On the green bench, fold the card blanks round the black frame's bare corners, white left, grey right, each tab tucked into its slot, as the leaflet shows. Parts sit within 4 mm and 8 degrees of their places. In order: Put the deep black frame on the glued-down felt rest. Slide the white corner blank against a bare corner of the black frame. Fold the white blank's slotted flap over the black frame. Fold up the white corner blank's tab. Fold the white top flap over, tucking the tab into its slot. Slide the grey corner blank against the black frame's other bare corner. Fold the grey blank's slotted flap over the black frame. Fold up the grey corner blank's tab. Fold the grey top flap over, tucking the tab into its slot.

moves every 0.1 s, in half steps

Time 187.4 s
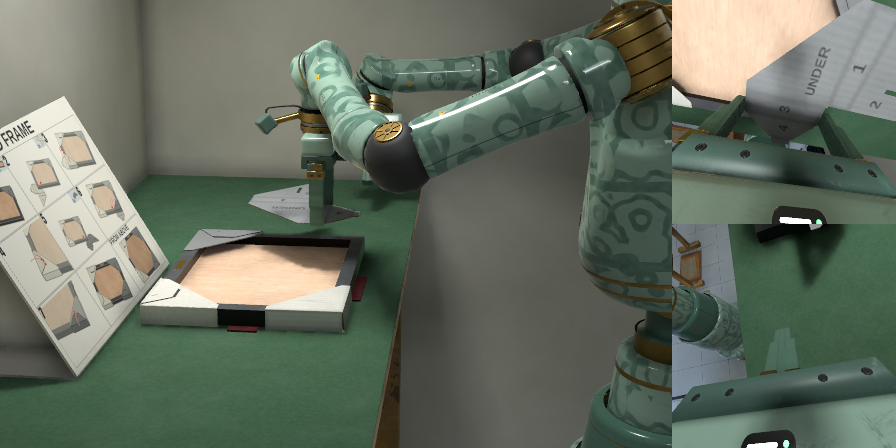C517 R515629739491576436401500515000e592580764 L497621665500600500512500599101e522583599

R487504533 L570496589e507502571
L572498589501500498500e510500573
L572498589e515496576
L567496585e520494577
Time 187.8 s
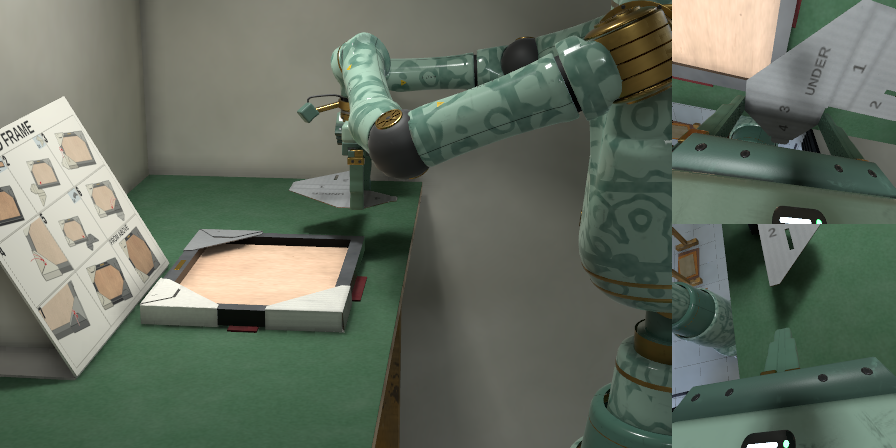C517 R513629743490577436401500515000e589579762 L512621685500600499512501599101e525582616

L556498570e520496562
L539498549e517498546
L519498525
hold
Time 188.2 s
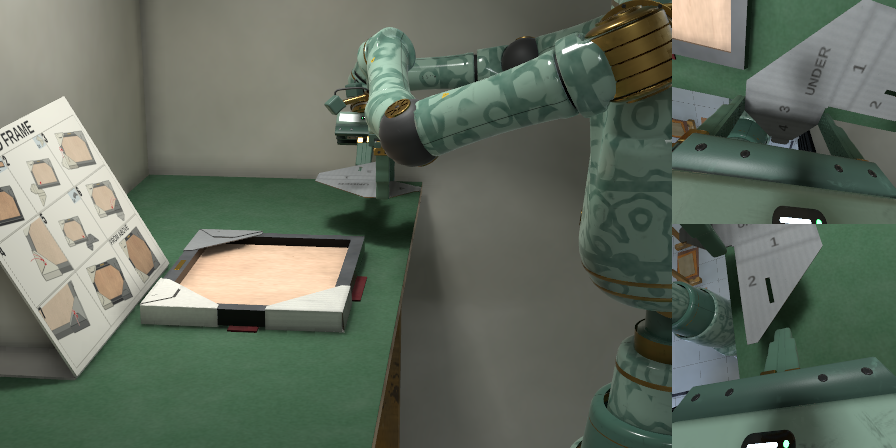C517 R514629743490577437401500515000e589579762 L521621696500600499512501599101e528582627

hold
hold
R501508498 L501510498
R502520497 L503524499
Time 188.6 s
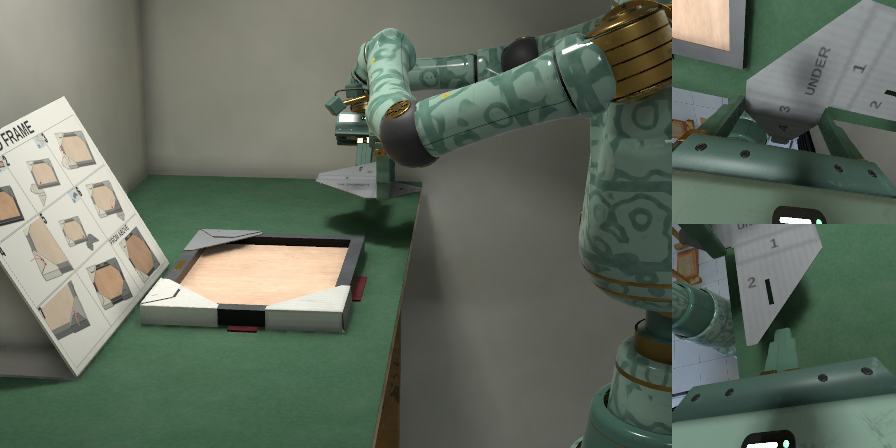C517 R514630743490577437401500515000e589579762 L521622696500600500512500599101e528582626

R502530494 L503538499
R502536494 L501546498
R501534491 L500550500
R500522490 L502550501502500501500
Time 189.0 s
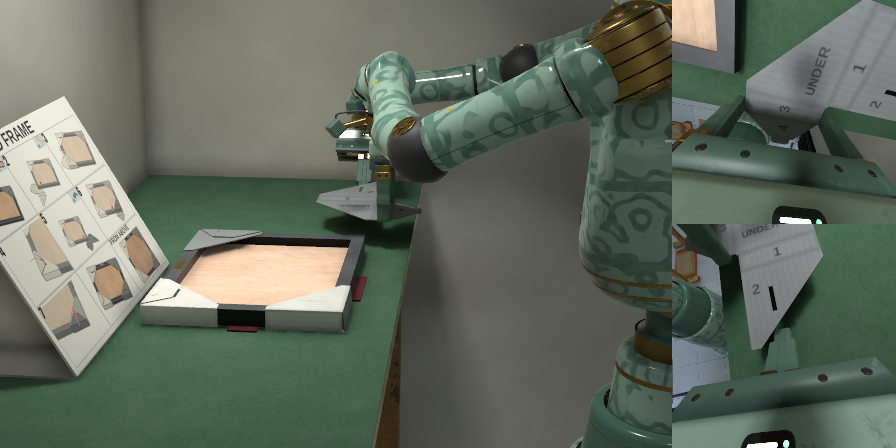C517 R514637742490577437401500515000e588582759 L521630696500600500512500599101e531588626

R500510493 L503540499
L503528499
L501522498
L503520499
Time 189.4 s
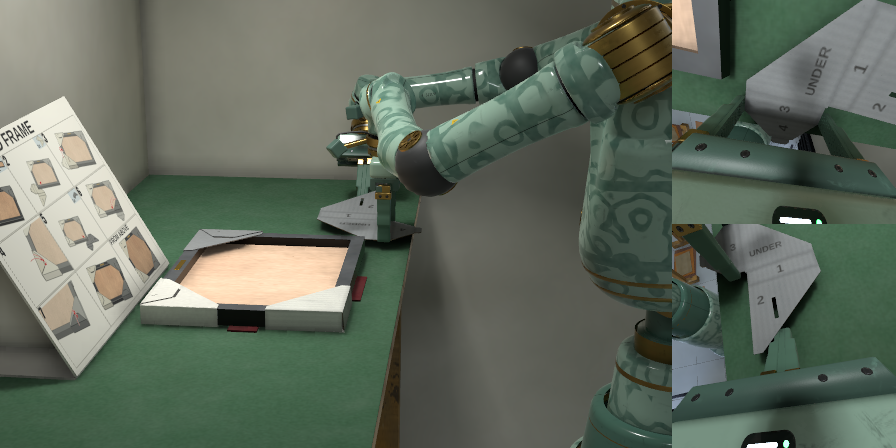C517 R514639741490577437401500515000e588583758 L521639696500600500512500599101e534592626

L500516500
L500512500
hold
hold
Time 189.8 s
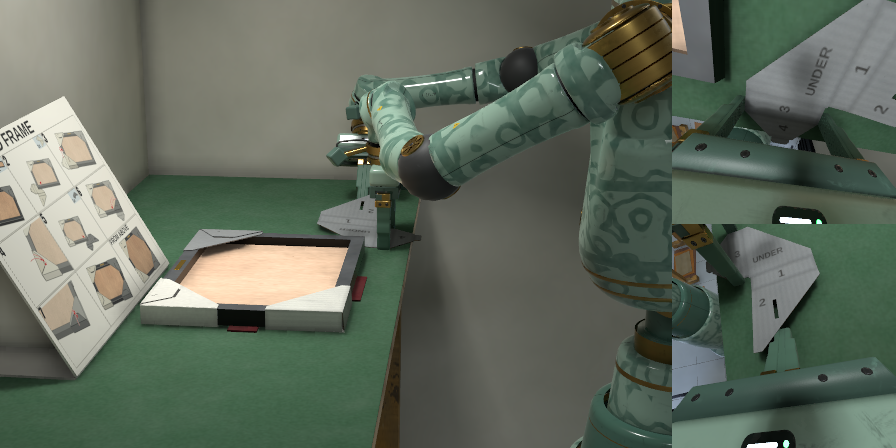C517 R514639741490577437401500515000e588583758 L521642696500600500512500599101e535593626

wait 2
L501502498
L501506498
Le506510502
hold
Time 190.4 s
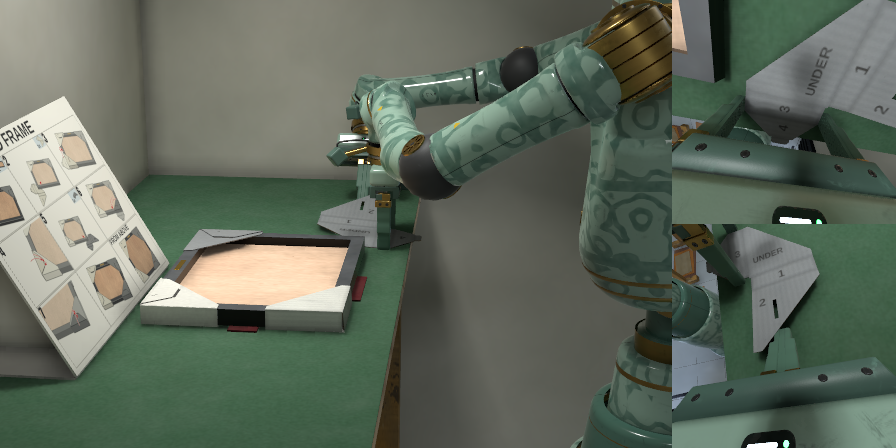C517 R514639741490577437401500515000e588583758 L521642696500600499512501599101e535594626

hold
hold
R502500497 L502500497500500483500
R505500493 L503496495498500467500
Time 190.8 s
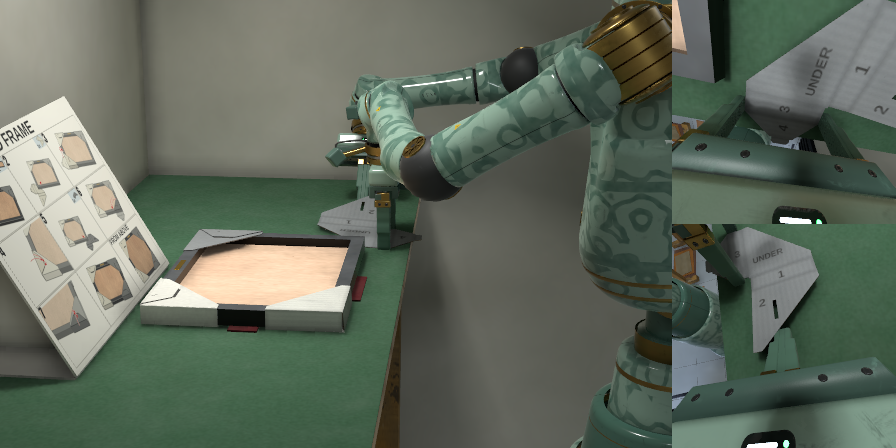C517 R514639740490577437401500515000e588583759 L522642696505600499513500599101e535594627

R508500488 L507496490496500463500
R511498484 L510496485495498462500
R513498482 L511496484496498461500
R512500479 L509496480496498463500
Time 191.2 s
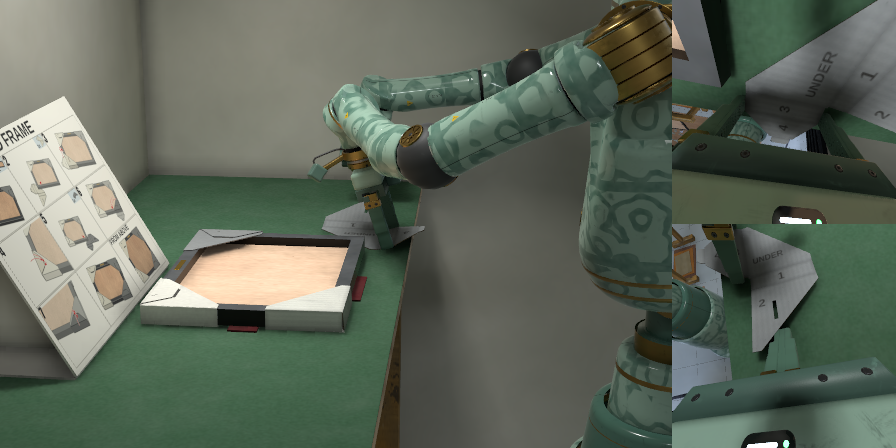C517 R516639738490577437401500515000e592584761 L523641694530595496513500599101e534590630

R504500469 L502498470497498476500
R495498458 L492500458
R490498447 L488502448501498503500
R488498443 L487502445501498506500
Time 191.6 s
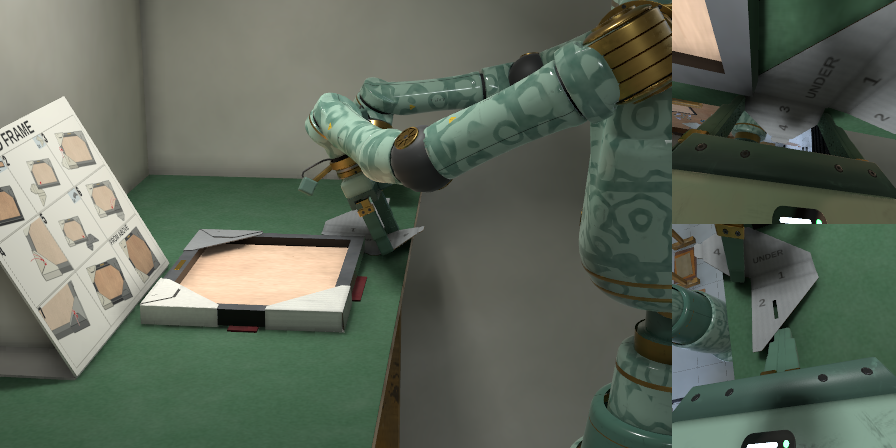C517 R515639729490577437401500515000e592586760 L523640685542591494513500599101e532591623

R488498443 L485502444502498508500
R488498443497500501500 L487502445501498513500e493520432
R490500447 L489502449503498517500e498520436
R491498453 L490502454503498517500e499514441
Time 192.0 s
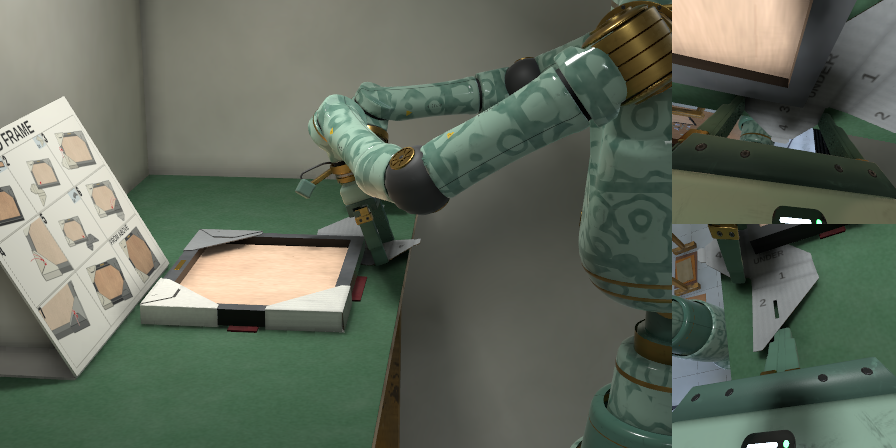C517 R512639717490576436401500515000e589587757 L520641673533594496513500599101e530594609

R493498464 L491502464503498514500e500510454
R495500472 L494502474503498514500e502510465
R497500486
L499500497
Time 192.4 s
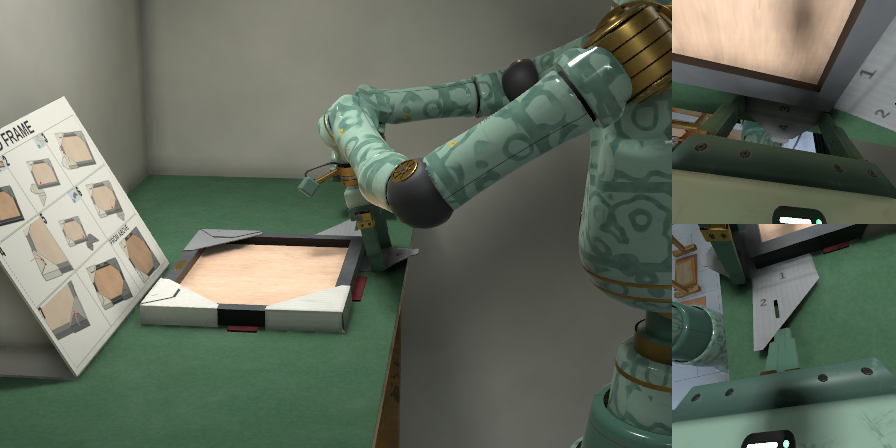C517 R511639712490576436401500515000e588588755 L519641667524597497513500599101e530596602

L500500500
hold
R499498497 L498500499501498503500
R493498493 L492500494502498508500
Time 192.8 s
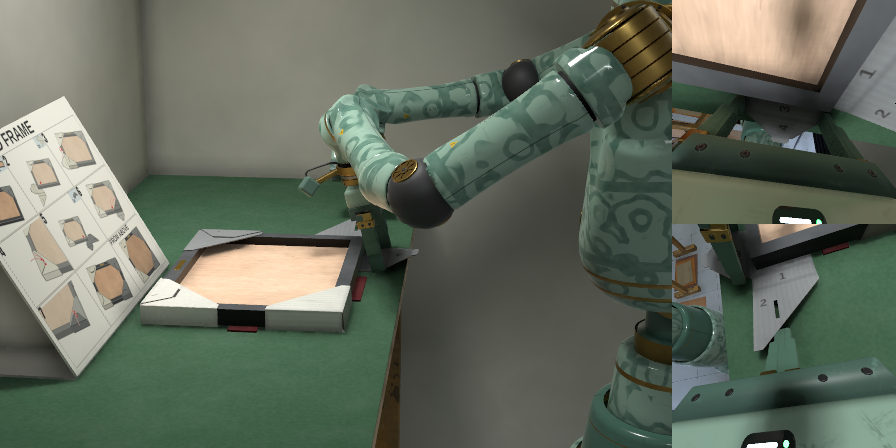C517 R511639711490576436401500515000e588588755 L519641667523597497513500599101e530596602

R485500490500498500500 L484502491503498514500
R481500489 L481502492504498519500
R482500490 L485502494504498522500
R490498493 L492500497503498514500
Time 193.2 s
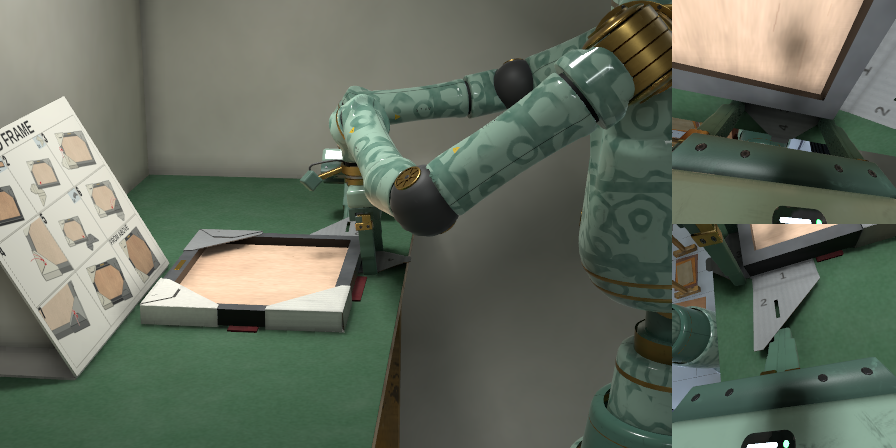C517 R507639710491576436401500514000e584587750 L515642666510599498512500599101e531598598

L497498498502498504510
L500498500
L502500501500500500500
hold
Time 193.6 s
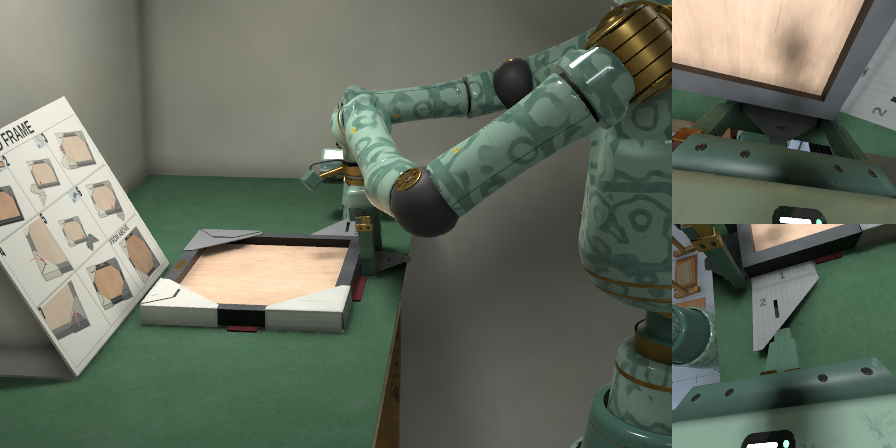C517 R507639709491576436401500514000e583587750 L515642665509600499512500599110e531598598

L500498500501500506500
L498496499504500529500
L500492500507500553500e521524476
L501492498509500567500e530534474
